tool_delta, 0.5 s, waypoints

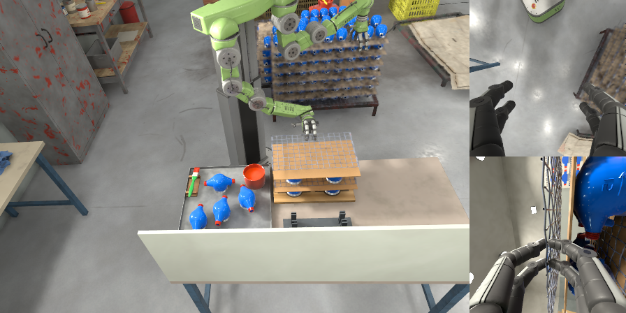R 244 1157 1183, -4 -24 -97, -1 97 -24, 0, tips 18 -7 145, 18 8 145, -18 9 145, -18 -6 146. L 617 1053 1824, 0 100 -1, -21 1 98, 111, tips 18 64 147, 18 -64 146, -18 -64 147, -18 64 147. Base. Camera 1396, -9 73 68, 99 12 0

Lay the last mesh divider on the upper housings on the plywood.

R500523494501500500500t500530479i500458469m500461473r500545461 L500499500500501501501t500500500i500500500m500500500r500500500 B499500500
